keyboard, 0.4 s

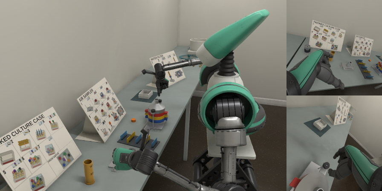R 108 648 1706, 1 100 0, 27 0 96, 24, tips 14 20 124, 15 74 125, 6 44 74, -10 40 66, -22 39 59. L -63 586 878, 16 57 81, 98 1 -19, 68, tips 15 9 124, 15 -103 125, 6 -44 74, -10 -40 66, -21 -39 60. Base. Camera 828, 0 36 93, 100 1 0

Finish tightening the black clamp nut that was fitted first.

R> a4 r5 s10 q8 z6 thumb 1 -4 0 index 0 4 0 L> x1
